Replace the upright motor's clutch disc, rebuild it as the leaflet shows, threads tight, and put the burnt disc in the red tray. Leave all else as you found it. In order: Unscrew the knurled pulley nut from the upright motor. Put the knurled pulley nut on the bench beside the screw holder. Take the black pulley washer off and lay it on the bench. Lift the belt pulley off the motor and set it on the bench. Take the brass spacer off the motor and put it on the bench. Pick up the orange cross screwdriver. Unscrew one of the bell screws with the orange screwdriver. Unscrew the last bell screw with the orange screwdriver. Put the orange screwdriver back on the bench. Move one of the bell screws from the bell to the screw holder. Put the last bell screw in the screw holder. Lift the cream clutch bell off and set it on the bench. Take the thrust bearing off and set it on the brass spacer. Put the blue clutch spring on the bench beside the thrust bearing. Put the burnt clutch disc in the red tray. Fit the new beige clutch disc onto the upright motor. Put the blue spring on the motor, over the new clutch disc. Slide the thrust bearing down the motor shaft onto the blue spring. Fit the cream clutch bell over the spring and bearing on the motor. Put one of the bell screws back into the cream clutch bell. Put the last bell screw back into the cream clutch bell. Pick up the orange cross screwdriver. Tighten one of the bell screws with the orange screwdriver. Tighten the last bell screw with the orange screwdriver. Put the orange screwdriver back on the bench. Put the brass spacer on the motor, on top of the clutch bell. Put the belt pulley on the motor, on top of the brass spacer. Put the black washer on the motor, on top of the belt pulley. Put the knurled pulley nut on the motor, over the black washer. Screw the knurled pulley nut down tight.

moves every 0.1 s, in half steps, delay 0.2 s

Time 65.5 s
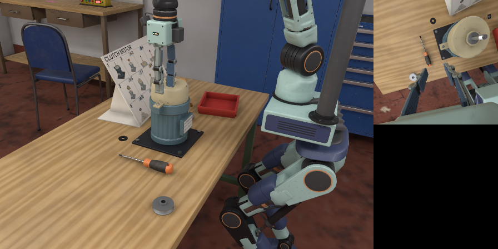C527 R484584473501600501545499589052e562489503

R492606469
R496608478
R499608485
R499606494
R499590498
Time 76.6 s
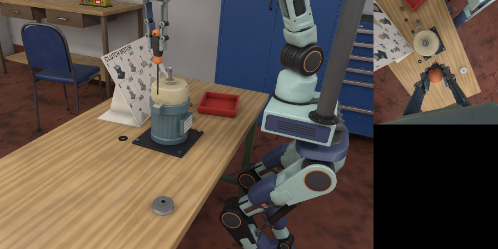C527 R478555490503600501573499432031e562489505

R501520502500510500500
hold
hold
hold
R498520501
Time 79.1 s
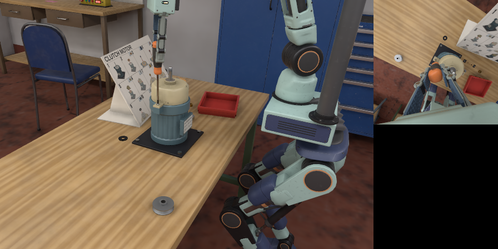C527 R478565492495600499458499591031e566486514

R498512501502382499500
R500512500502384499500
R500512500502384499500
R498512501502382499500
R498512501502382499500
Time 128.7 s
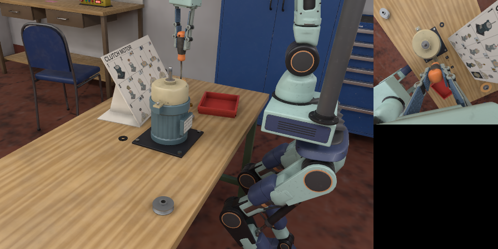C527 R496565531496600497417499555030e584482521

R499508498501384502500
R497508499500384500500
R498508501500392500500
R500508500498432501500
R500508500500474500500
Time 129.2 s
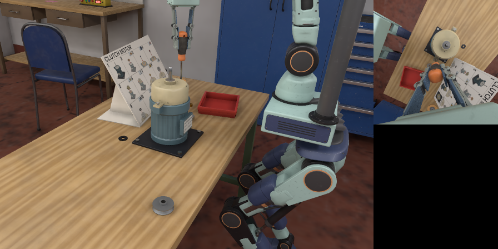C527 R495565531501600496411499454030e581482522

hold
hold
R500498500
R500488500498506501500
R500486500500546500500
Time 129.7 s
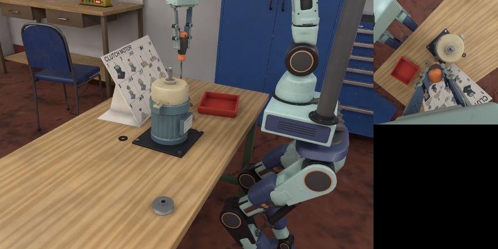C527 R495565531502600496422499437030e580482523

R501492502500588500500
R500500500500608500500
R502500499500614500500
R502500499500614500500
R500500500500614500500
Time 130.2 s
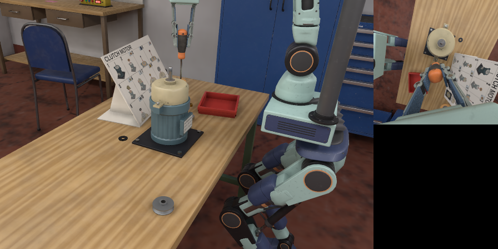C527 R496563531499600495400498498030e582482522

R500498500500614500500
R502500499500614500500
R501500497499612498500
R499500498499612498500
R500500500500614500500
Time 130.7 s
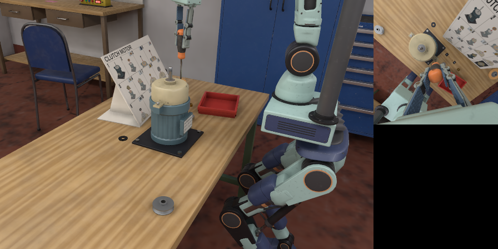C527 R496563531495600499450498587030e586481521

R500500500500616500500
R500498500500616500500
R499500498500614500500
R499500498500614500500
R500500500500614500500
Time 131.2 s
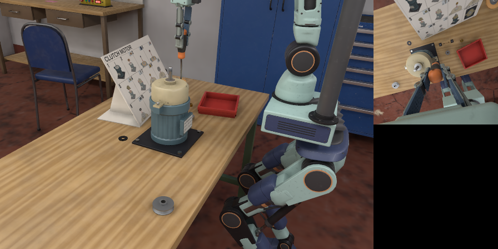C527 R496563531497600504553499585030e585481520

R498500501500614500500
R498500501500616500500
R500500500500614500500
R500500500500614500500
R500498500500612500500
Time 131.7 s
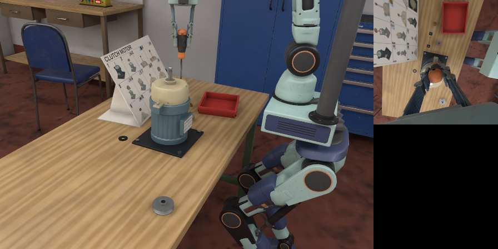C527 R495563531502600504600499494030e581482521

R498502501500606500500
R500512500500566500500
R500518500500516500500
R500514500500458500500
R502508499500410500500
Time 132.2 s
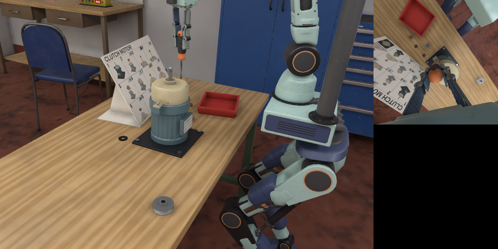C527 R495565531504600502564499423030e579482521

R502508499500388500500
R500508500500384500500
R500508500499384498500
R500508500499384498500
R502508499500384500500
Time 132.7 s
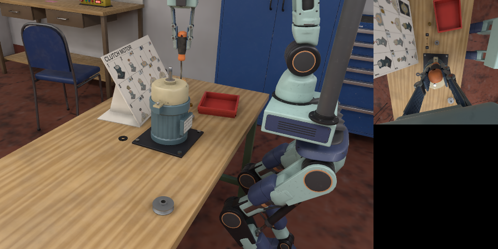C527 R496565530501600505600499498030e581482521

R500508500500382500500
R500508500499382498500
R500508500499384498500
R501508502500382500500
R501508502500384500500
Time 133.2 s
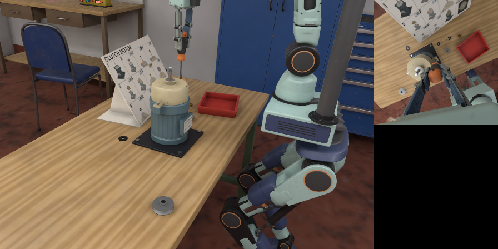C527 R496565530497600503549499587030e584482521

R500508500500384500500
R500508500500384500500
R500508500500384500500
R498508501502382499500
R498508501500384500500
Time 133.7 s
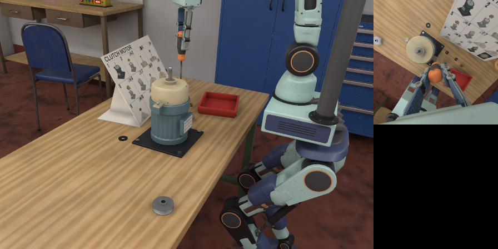C527 R496565531495600499447499585030e585481521

R498508501500382500500
R498508501500382500500
R499508498500382500500
R500508500500384500500
R500508500500392500500
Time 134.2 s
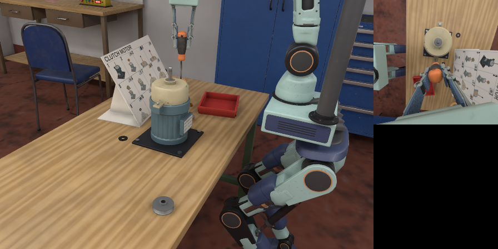C527 R496565531499600495400499494030e582482522

R500508500500432500500
R500508500500474500500
hold
hold
R500498500
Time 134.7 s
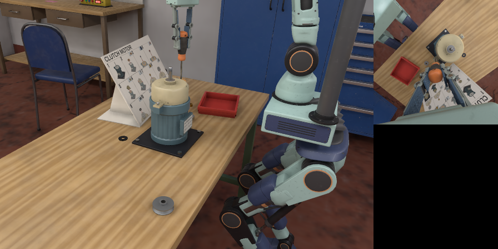C527 R496565531502600496422499437030e580482523

R500488500500506500500
R500486500500546500500
R500492500500588500500
R500500500500608500500
R502500499500614500500
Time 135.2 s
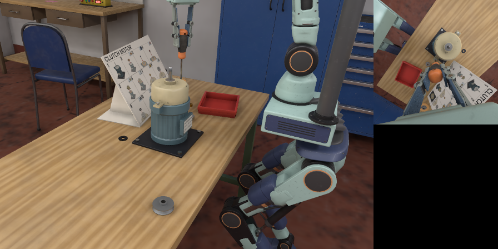C527 R496563531501600495410499457030e581482523

R502500499500614500500
R500500500500614500500
R500500500500612500500
R502500499500614500500
R502500499500614500500
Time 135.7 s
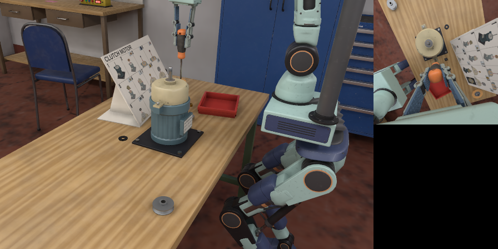C527 R496563531496600497419498558030e584481521

R500498500499614498500
R500498500499614498500
R499500498500616500500
R499500498500616500500
R500500500500614500500
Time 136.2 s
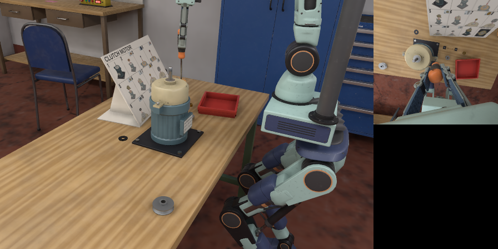C527 R496563531496600502512499599030e585481521

R500500500500614500500
R499500498500616500500
R497500499500614500500
R498500501500614500500
R500500500500614500500
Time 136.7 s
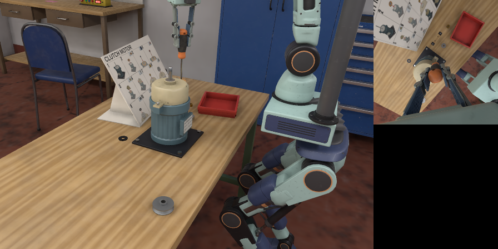C527 R496563530500600505593499536030e583482521

R500500500500612500500
R498500501500614500500
R500502500500606500500
R500510500500564500500
R500518500500514500500
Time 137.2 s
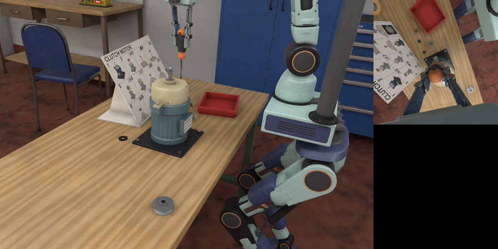C527 R495563531504600502577499436030e580482521

R500514500500458500500
R501508497500412500500
R502508499500390500500
R500508500500384500500
R500508500499384498500
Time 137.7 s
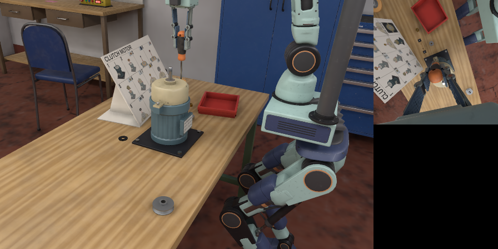C527 R495565530503600504590499457030e580482521

R500508500499384498500
R501508502500384500500
R503508501500384500500
R501508502500384500500
R500508500500384500500
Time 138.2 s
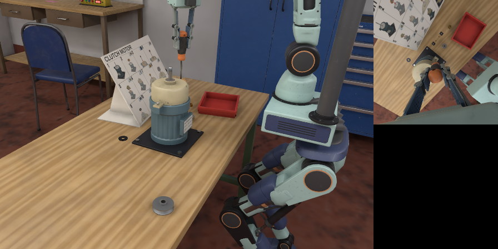C527 R496565530498600505581499559030e583482521

R500508500500384500500
R498508501500384500500
R498508501500384500500
R498508501500384500500
R500508500500384500500
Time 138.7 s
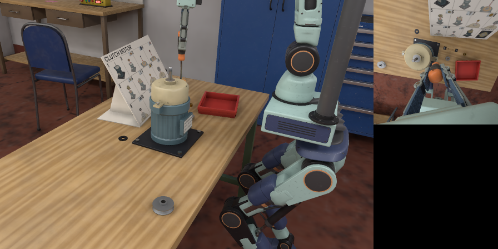C527 R496565531495600501487499599030e585481521

R498508501500384500500
R498508501500382500500
R498508501500382500500
R500508500500384500500
R500508500500384500500
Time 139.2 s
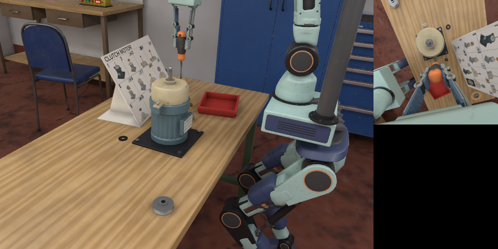C527 R496565531497600496406499535030e584482522

R500508500500384500500
R499508498500392500500
R500508500500434500500
R500508500500476500500
R500508500498494501500
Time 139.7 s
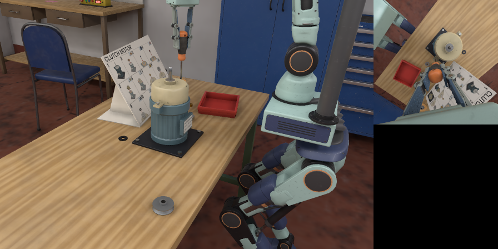C527 R495565531502600496419499441030e581482523

hold
hold
R500498500
R500488500500506500500
R500486500500546500500
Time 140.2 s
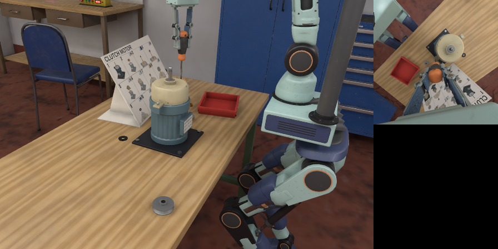C527 R496565531502600496422499437030e580482523

R500492500500588500500
R500500500500610500500
R500500500500612500500
R502500499500612500500
R502500499500614500500
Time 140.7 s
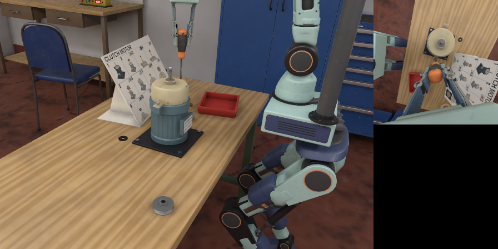C527 R496563531498600496400498498030e582482522

R500498500500614500500
R500500500499614498500
R500500500499614498500
R500500500500614500500
R501500497500614500500
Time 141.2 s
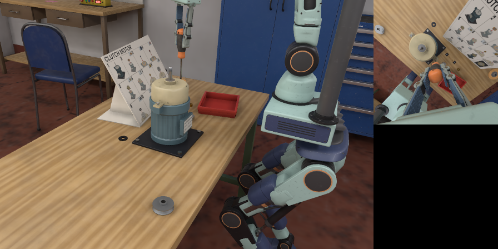C527 R496563531495600499450499587030e585481521

R501500497500614500500
R500500500500614500500
R500500500500614500500
R500500500500614500500
R497500499500614500500
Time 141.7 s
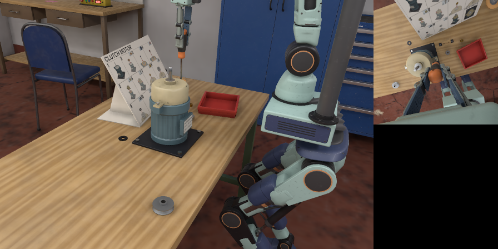C527 R496563531497600504553499585030e585481520

R497498499500612500500
R498498501500614500500
R501500502500614500500
R500500500500614500500
R499500498500612500500
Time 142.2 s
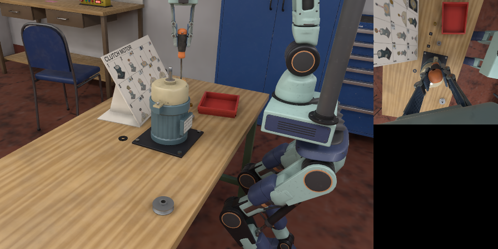C527 R496563531502600505600499494030e581482521

R500502500500604500500
R500512500500566500500
R500518500500516500500
R500514500500458500500
R502508499500412500500
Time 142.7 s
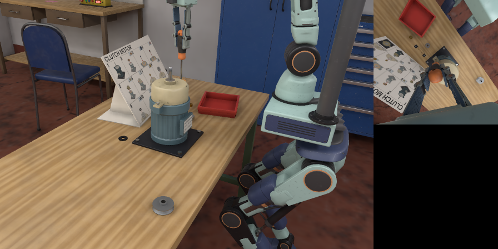C527 R495564531504600502564499423031e579482521

R500508500500388500500
R500508500500384500500
R500508500499384498500
R500508500500384500500
R500508500500382500500
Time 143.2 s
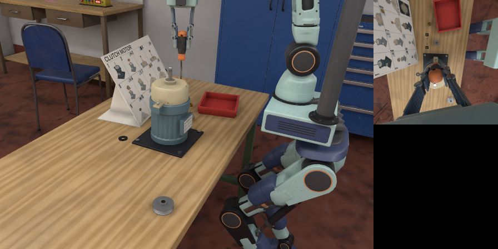C527 R496565530501600505600499498030e581482521

R501508502500384500500
R501508502500384500500
R500508500500384500500
R500508500500384500500
R500508500500382500500
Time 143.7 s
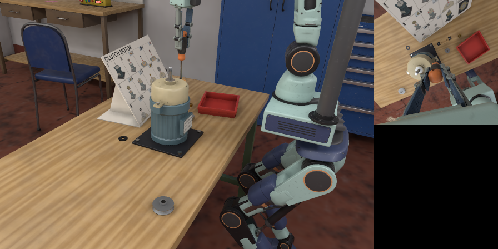C527 R496565531496600503549499587030e584481521

R500508500500384500500
R498508501500384500500
R498508501500382500500
R498508501500384500500
R500508500500384500500
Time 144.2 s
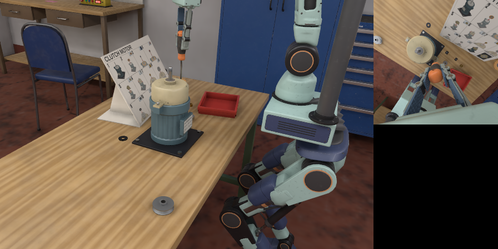C527 R496565531495600498447499585030e585481521

R500508500500384500500
R500508500500384500500
R497508499500382500500
R497508499500384500500
R500508500500392500500
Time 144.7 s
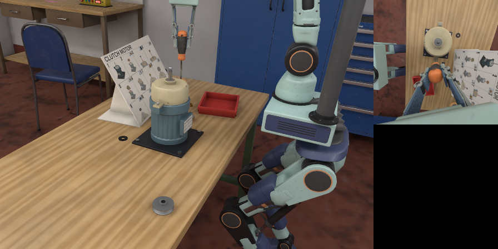C527 R496564531499600495400498494030e583482522

R500508500498432501500
R500508500500476500500
R499508498500494500500
hold
hold
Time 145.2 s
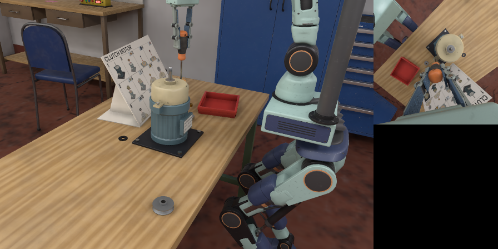C527 R495564531502600496422499437030e580482523

R500498500
R500488500500506500500
R500486500500546500500
R500492500500588500500
R502500499500608500500
R502500499500614500500
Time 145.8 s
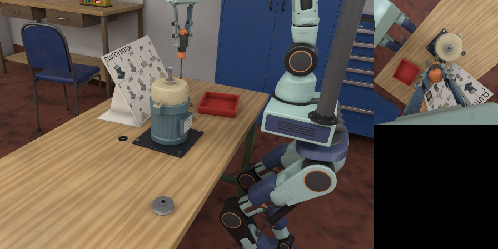C527 R495563531501600495414499449030e581482523

R502500499500614500500
R500500500500614500500
R500498500500614500500
R500498500499614498500
R500500500499614498500
